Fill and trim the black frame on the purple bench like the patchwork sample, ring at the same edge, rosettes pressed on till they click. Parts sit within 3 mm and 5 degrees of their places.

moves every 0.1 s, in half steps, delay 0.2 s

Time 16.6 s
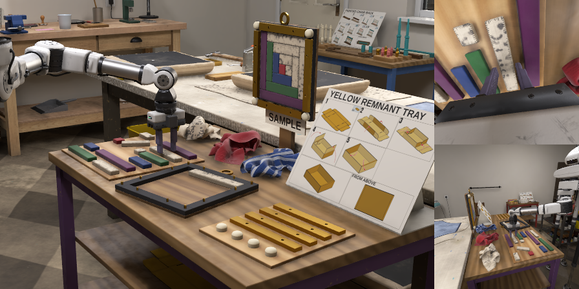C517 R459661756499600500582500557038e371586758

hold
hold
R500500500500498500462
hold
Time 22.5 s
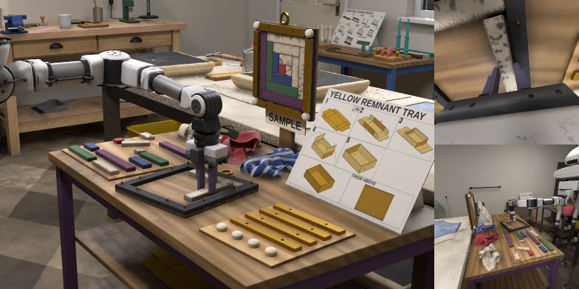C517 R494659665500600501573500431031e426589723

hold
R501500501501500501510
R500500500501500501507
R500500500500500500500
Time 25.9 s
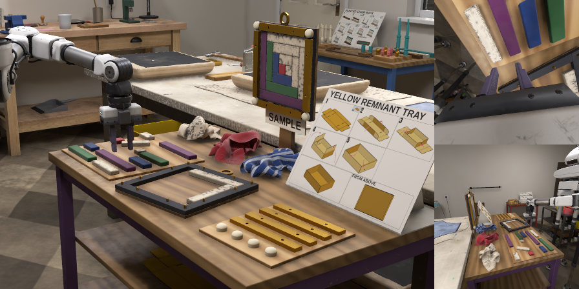C517 R429648716501600500589499546038e352575758

R457520533499484501500
R472518523
R485512513
R494506505
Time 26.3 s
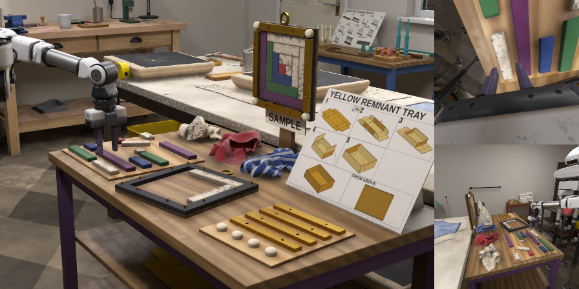C517 R417652725500600500581500559038e335576757

hold
hold
hold
hold
R499504496
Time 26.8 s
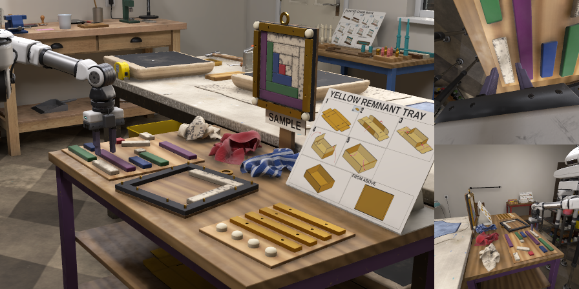C517 R416653726500600500581500559038e333577756

R499512493501502499500
R499524493503502500500
R499532493501502501500
R500532494501502501500
R500528497
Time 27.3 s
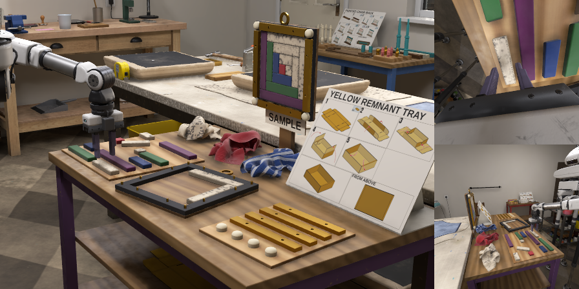C517 R416656724500600501581500558038e334578756

R500522500
R500514500
R500506500
hold
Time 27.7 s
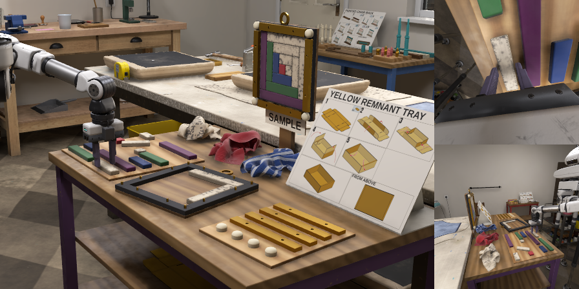C517 R416662724499600501582500557038e336581757

R500500500500500500462
hold
hold
hold
hold
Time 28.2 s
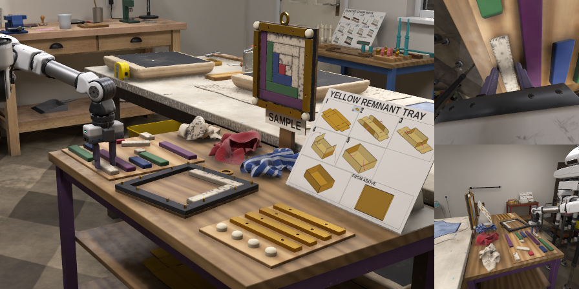C517 R416663724499600501582500557038e336581757

hold
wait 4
R500492500e497504500
R500482500
R504470499
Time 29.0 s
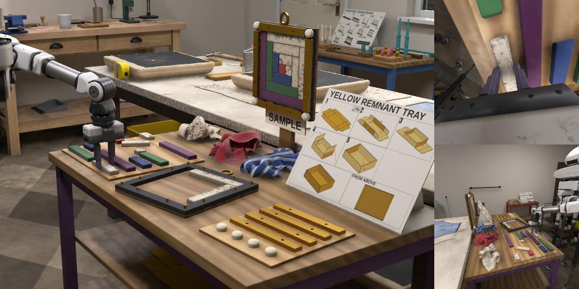C517 R416663724499600501582500557031e336581757

R513458494
R533450483500498500500
R554452473500496500500
R573460461499494499500
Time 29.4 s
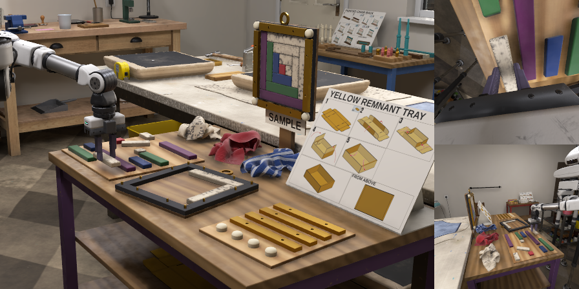C517 R417656723499600501582500557031e336579757

R586470455499494499500
R590478454500494500500
R592484452500492500500
R593492451499490499500
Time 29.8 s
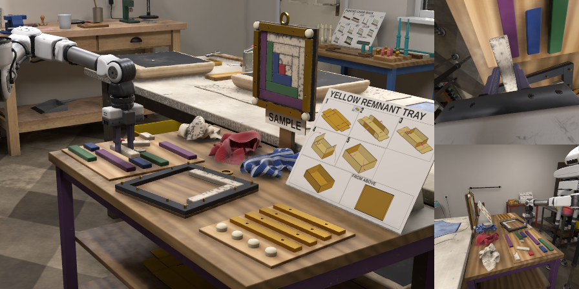C517 R434647714499600501579500561031e354575759

R593496451499490499500
R593502451499492499500
R592504452499492499500
R593508454500492500500
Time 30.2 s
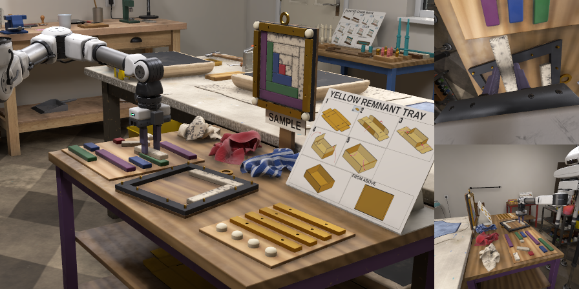C517 R452645705499600501575500566031e379575755

R591512455500492500500
R584516456500494497500
R574520463500496497500
R560522470500496500500
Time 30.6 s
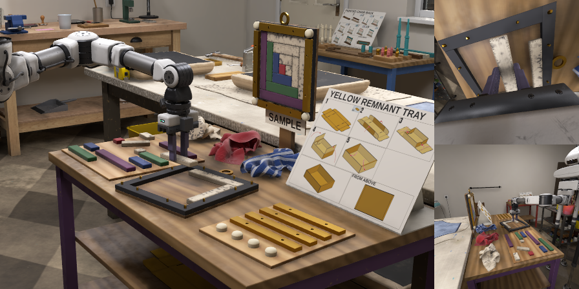C517 R475647694499600500571501571031e400577746

R545522478
R528518486
R515512492
R507506496
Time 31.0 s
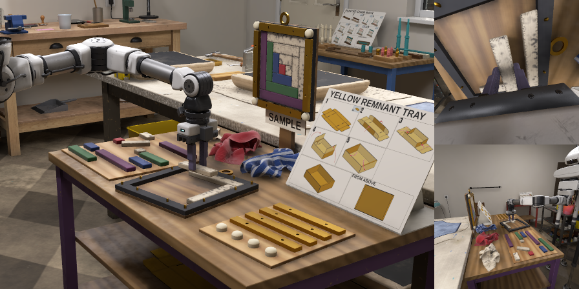C517 R487652687499600500569501572031e413581738

hold
R500500500
hold
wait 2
R501500504
